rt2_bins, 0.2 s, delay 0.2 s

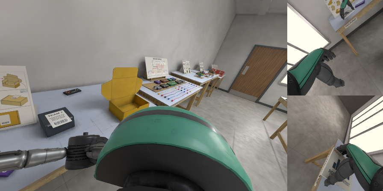R 555 22 842, 15 -9 -98, 51 86 0, 96, tips 15 -13 123, 21 106 124, 4 104 125, -12 104 121, -28 99 105. L 288 476 908, 8 -4 -100, -86 50 -8, 83, tips 14 2 124, 21 -96 125, 4 -96 125, -12 -96 121, -28 -97 106. Base. Head -78 23. Camera 109 -90 1263, 11 -90 -43, -96 -20 19

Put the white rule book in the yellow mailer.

0 118 94 134 128 126 113 21 128 128 128 128 128 128 128 128 128 128 128 128 128 128 128 128 128 128 128 128 128 34 128 128 128 128 128 128 128 128 128 128 128 128 128 128 128 128 128 128 128 128
